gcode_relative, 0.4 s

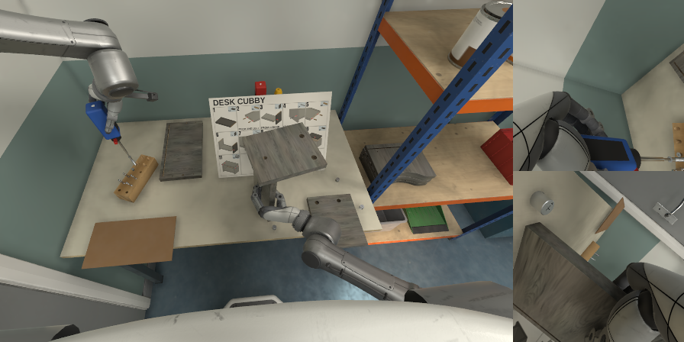R 502 -62 928, 97 23 1, -22 97 -9, 11, tips 16 34 134, 25 61 135, 5 61 135, -11 59 131. L 659 378 1098, -21 45 -87, -91 -42 0, 35, tips 14 -22 134, 26 -72 135, 7 -74 135, -11 -73 131. Base. Head -5 56. Camera 127 -5 1586, 56 -5 -83, -9 -100 0

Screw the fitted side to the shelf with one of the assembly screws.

T1 G91 G1 X-0.3 Y0.3 Z0.2 A0.0 B0.0 C0.0 S0.5
T1 M100 (thumb) 0.0 0.0 1.0
T2 G91 G1 X-22.9 Y-57.4 Z40.2 A-0.7 B-0.2 C-10.4 S20.1
T2 M100 (thumb) 1.0 0.0 0.0
